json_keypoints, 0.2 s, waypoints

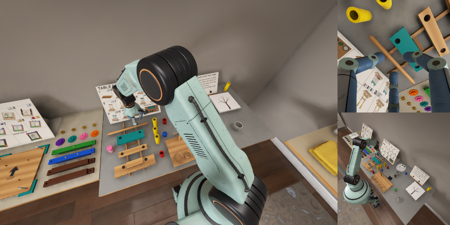R 485 268 958, -1 -1 -100, -41 91 0, 40, tips 0 -28 146, 24 14 146, -24 14 146. Base. Head -17 53. Camera 40 188 1562, 58 -18 -79, -30 -96 0
{"arm": {"points": [486.3, 269.1, 1078.2, 497.2, 240.9, 958.3, 472.9, 295.3, 958.1], "thumb": [0.0, -27.6, 146.1], "index": [24.4, 13.6, 146.2], "middle": [-24.2, 13.9, 146.4]}, "base": [0.0, 0.0, 0.000], "head": [-0.300, 0.918]}

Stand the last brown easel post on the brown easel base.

{"arm": {"points": [496.6, 286.1, 1060.2, 514.5, 262.7, 940.1, 477.0, 308.9, 940.3], "thumb": [0.0, -27.7, 146.1], "index": [24.5, 13.7, 146.1], "middle": [-24.3, 14.0, 146.4]}, "base": [-0.1, -0.1, 0.000], "head": [-0.299, 0.918]}
